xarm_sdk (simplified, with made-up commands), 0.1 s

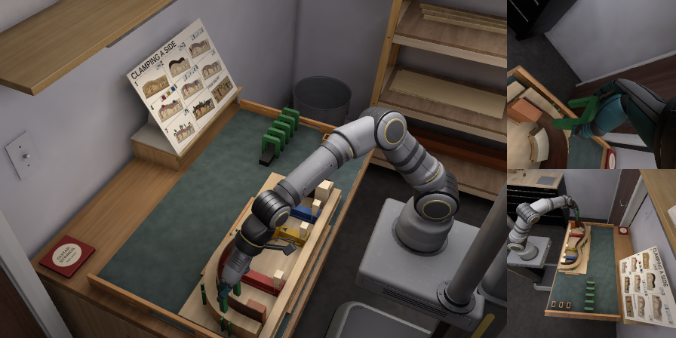R 415 431 204, 25 -4 -97, 15 99 -1, 40, tips 14 4 105, 14 74 106, 5 38 53. Base. Camera 125 910 1105, 31 -65 -69, -90 -44 1
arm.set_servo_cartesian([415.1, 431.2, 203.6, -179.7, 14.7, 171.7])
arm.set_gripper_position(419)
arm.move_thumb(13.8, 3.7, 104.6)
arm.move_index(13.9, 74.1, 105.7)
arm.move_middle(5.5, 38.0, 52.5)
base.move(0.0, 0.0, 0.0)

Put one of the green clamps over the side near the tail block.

arm.set_servo_cartesian([413.7, 428.6, 195.9, -180.6, 15.3, 172.0])
arm.set_gripper_position(264)
arm.move_thumb(15.8, 32.7, 100.6)
arm.move_index(15.4, 46.1, 101.6)
base.move(0.0, -0.1, 0.0)
